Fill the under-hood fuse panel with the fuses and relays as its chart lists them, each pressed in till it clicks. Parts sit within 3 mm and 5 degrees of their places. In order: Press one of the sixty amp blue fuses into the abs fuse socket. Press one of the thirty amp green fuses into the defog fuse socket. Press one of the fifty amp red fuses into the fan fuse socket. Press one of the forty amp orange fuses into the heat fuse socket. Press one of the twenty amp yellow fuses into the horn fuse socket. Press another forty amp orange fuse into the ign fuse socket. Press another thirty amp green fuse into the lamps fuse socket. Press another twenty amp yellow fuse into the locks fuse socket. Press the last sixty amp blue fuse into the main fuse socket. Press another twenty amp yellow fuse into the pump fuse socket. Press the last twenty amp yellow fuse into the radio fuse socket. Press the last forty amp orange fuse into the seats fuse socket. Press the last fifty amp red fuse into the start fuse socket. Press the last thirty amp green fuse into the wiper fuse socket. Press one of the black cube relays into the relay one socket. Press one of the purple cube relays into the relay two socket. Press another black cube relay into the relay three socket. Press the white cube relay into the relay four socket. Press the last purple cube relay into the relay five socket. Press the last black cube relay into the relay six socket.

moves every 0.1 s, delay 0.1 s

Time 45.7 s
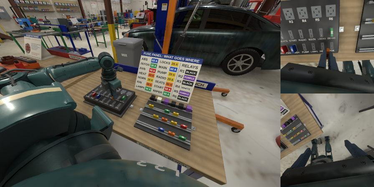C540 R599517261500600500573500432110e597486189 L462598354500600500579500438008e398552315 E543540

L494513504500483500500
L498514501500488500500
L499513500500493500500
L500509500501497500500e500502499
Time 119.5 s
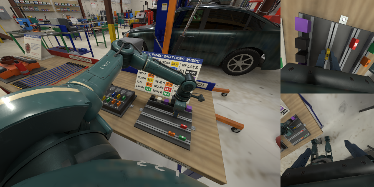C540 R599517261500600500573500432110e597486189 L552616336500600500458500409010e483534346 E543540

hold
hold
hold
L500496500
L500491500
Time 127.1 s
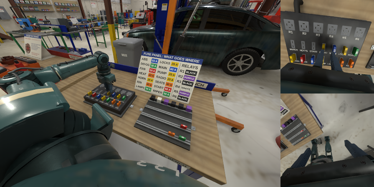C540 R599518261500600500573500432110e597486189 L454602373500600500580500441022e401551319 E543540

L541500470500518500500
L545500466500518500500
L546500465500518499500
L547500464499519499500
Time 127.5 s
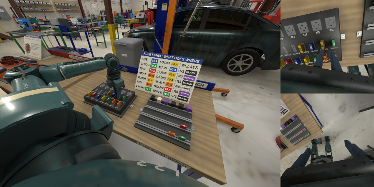C540 R599518261500600500573500432110e597486189 L471602359500600501562501421022e405547324 E543540

L547500464499519500500
L547500465499518500500
L547500465500518499500e535478526
L548499464500519499500e541474527
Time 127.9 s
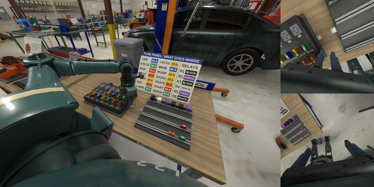C540 R599518261500600500573500432110e597486189 L491602343499600500538500408022e417540335 E543540

L547499465500518499500e547473525
L547500464499518499500e553479523
L547500465499518499500e559481519
L548500465499519499500
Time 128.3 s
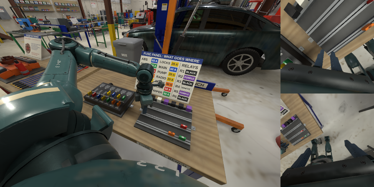C540 R599517261500600500573500432110e597486189 L511602328500600500512500401022e439530345 E543540

L548500465500519499500
L547502466500518500500
L543505469500518499500e560494500
L538508473499518499500e551498497
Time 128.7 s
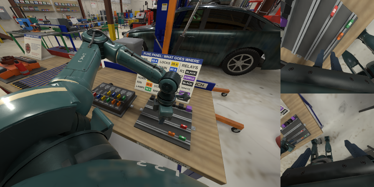C540 R599518261500600500573500432110e597486189 L530603314499600501485500401022e466526347 E543540

L528511479499518499500
L519513486500517499500
L510514494500514499500
L504512498500509500500
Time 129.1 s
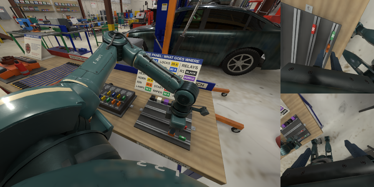C540 R599518261500600500573500432110e597486189 L538608307500600500462500408022e479528346 E543540

L500509500500504500500
L500505500
hold
hold
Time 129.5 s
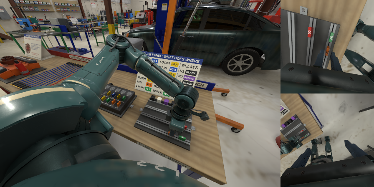C540 R599518261500600500573500432110e597486189 L538611307500600500458500409022e480530346 E543540

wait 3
L499506500
L499511500500500500494
L500513500
L500512500
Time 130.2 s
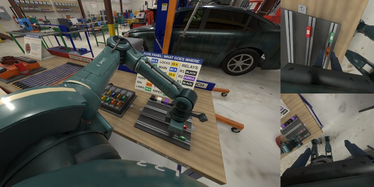C540 R599518261500600500573500432110e597486189 L538614307500600500459500409016e481532346 E543540

hold
L500502500
L500500500
L500500500500500500484
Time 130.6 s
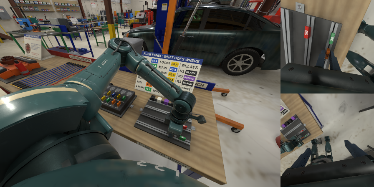C540 R599518261500600500573500432110e597486189 L538616307500600500458500409016e481533346 E543540

hold
hold
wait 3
L500496500
L500492500
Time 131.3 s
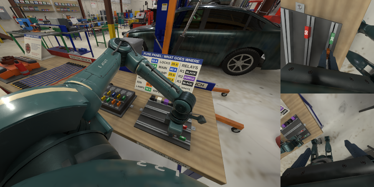C540 R599518261500600500573500432110e597486189 L538616307500600500459500409008e481532346 E543540

L500485501
L499478501500498500500e495486498
L496474503500493500500e487483500
L490473508500489500500e481485500
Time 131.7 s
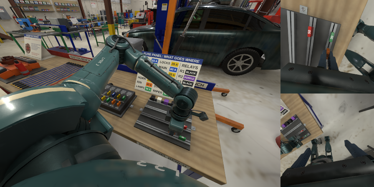C540 R599518261500600500573500432110e597486189 L538609307500600500461500408008e478527346 E543540

L480475515500486500500
L471479521500485500500
L463486526500485500500
L459492529500485501500
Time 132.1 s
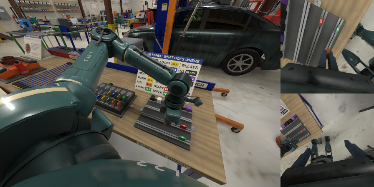C540 R599518261500600500573500432110e597486189 L528599314501600500480500402008e460525347 E543540

L457497531500485501500e442508494
L456499532500485501500e441511490
L455500531500485501500e442516486
L455500532500485501500
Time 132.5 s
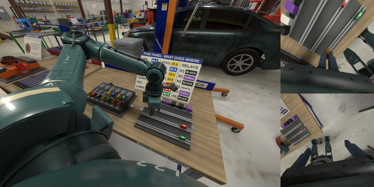C540 R599518261500600500573500432110e597486189 L510597327501600500502500400008e435530343 E543540

L456501532501485501500
L456501532501485501500
L456500532500485501500
L455500532500485501500
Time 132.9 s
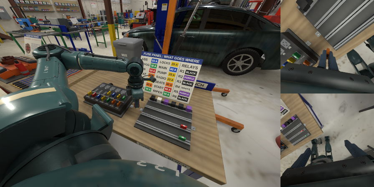C540 R599518261500600500573500432110e597486189 L492598341500600500524500403008e415540333 E543540

L456500532501485501500
L456500532501485501500
L456500532501485501500e482520478
L455500532500485501500
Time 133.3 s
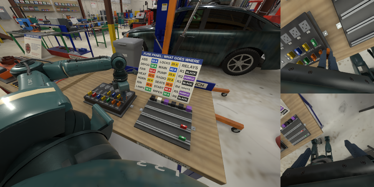C540 R599518261500600500573500432110e597486189 L473598354500600500544500410008e404549322 E543540

L455500532500485500500
L455500532501485501500
L456500532501485501500
L456500532500485501500e497505495
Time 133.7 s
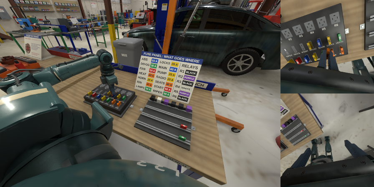C540 R599518261500600500573500432110e597486189 L455598368501600500563499422008e399553316 E543540

L457500531500485501500e499504498
L458501530501485501500
L463503527501486501500
L471507522501485501500
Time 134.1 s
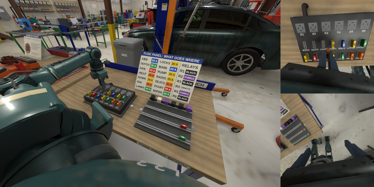C540 R599517261500600500573500432110e597486189 L437598380500600499578499438008e399554316 E543540

L481510515501486501500
L489512509501486501500
L496513504501490500500
L499512502500494500500
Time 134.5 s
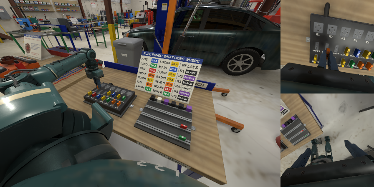C540 R599517261500600500573500432110e597486189 L430602386500600500589500455008e400553317 E543540

L500510500
L500506500
L500503500
hold
